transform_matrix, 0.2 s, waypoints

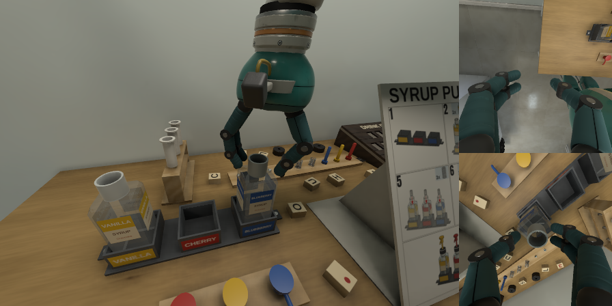R 383 -120 151, 4 3 -100, 61 79 5, 48, tips 0 -33 145, 12 32 147, -12 32 147. L 277 423 362, 0 0 -100, 0 -100 0, 47, tips 0 33 146, 12 -32 147, -12 -32 147. Base. Head -14 30. Camera 195 -22 286, 84 -21 -50, -25 -97 0
right matrix: -0.788 0.615 0.040 0.383 0.616 0.787 0.035 -0.120 -0.010 0.052 -0.999 0.151; gripper: 0.048; thumb: 0.000 -0.033 0.145; index: 0.012 0.032 0.147; middle: -0.012 0.032 0.147
left matrix: 1.000 -0.002 0.000 0.277 -0.002 -1.000 -0.001 0.423 0.000 0.001 -1.000 0.362; gripper: 0.047; thumb: 0.000 0.033 0.146; index: 0.012 -0.032 0.147; middle: -0.012 -0.032 0.147
base: 0.000 0.000 0.000
head: -0.248 0.522

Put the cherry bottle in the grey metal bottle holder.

right matrix: -0.788 0.615 0.040 0.383 0.616 0.787 0.035 -0.120 -0.010 0.052 -0.999 0.159; index: 0.012 0.033 0.147
left gripper: 0.048
head: -0.249 0.522
